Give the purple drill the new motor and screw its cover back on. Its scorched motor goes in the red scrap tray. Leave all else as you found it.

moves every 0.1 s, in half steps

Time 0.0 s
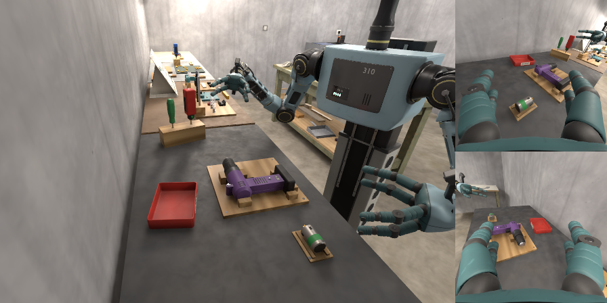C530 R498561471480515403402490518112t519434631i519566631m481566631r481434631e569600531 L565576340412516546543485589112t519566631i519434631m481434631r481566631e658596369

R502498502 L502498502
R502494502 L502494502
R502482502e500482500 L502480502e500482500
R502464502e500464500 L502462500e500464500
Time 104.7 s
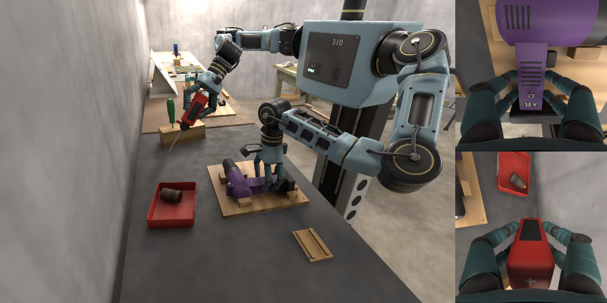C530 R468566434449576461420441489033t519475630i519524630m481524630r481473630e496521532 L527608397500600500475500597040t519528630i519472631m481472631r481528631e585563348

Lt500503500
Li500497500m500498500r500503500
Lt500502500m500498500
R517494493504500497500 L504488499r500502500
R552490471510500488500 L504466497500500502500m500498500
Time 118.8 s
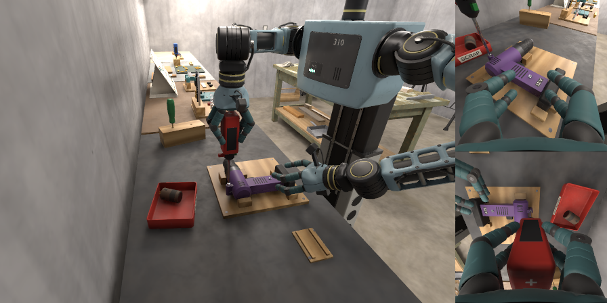C530 R497567389499600502404499473032t519476629i519524630m481525630r481474630e501517464 L537598389438544565571495571048t519532631i519468631m481468631r481532631e628529330

hold
R500510502
hold
hold
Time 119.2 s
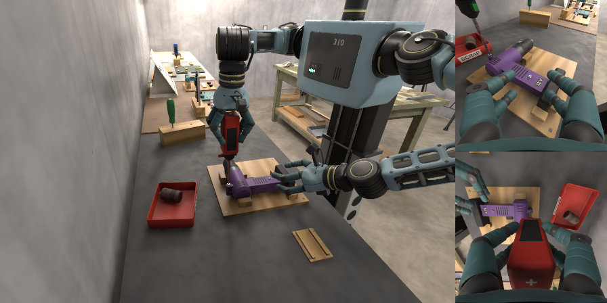C530 R497567389499600502404499473032t519476629i519524630m481525630r481474630e501517464 L537598389438544565571495571048t519532631i519468631m481468631r481532631e628528330

Lr500505500
hold
R501510504
hold
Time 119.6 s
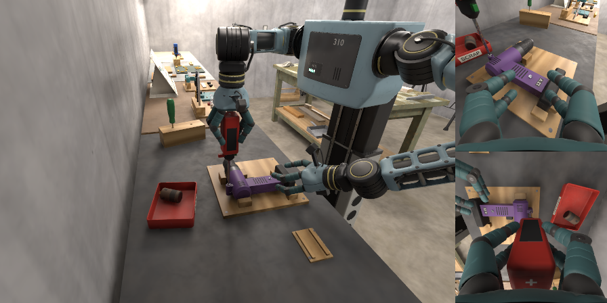C530 R497567389499600502404499473032t519476629i519524630m481525630r481474630e501517464 L537598389438544565571495571048t519532631i519468631m481468631r481532631e628529330

Lr500505501
hold
hold
hold
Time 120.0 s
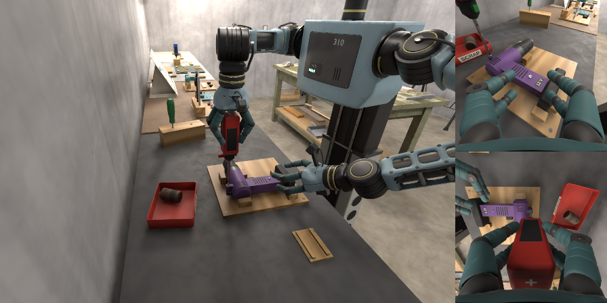C530 R497567389499600502404499473032t519476629i519524630m481525630r481474630e501517464 L537598389438544565571495571048t519532631i519468631m481468631r481532631e628529330

hold
hold
hold
hold
